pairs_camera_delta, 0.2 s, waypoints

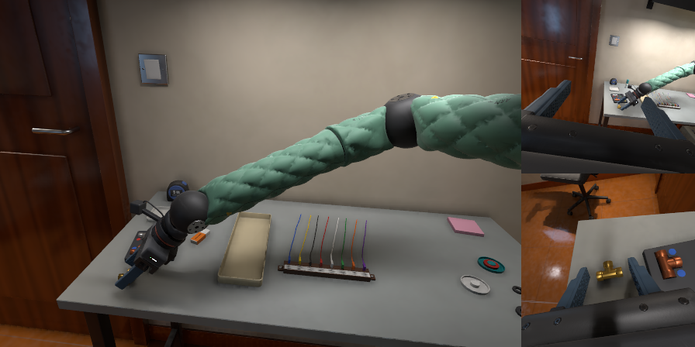R -293 215 661, -73 65 21, -10 -40 91, 61. L -500 44 112, 15 -32 93, 98 15 -11, 110. Camera 495, 3 -92 -40

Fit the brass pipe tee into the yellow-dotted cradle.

R: position x=+0 y=+0 z=+0 rotation rx=-0.4 ry=+0.0 rz=+0.1 grip=-33 | L: position x=+0 y=+0 z=+0 rotation rx=+0.0 ry=+0.0 rz=+0.1
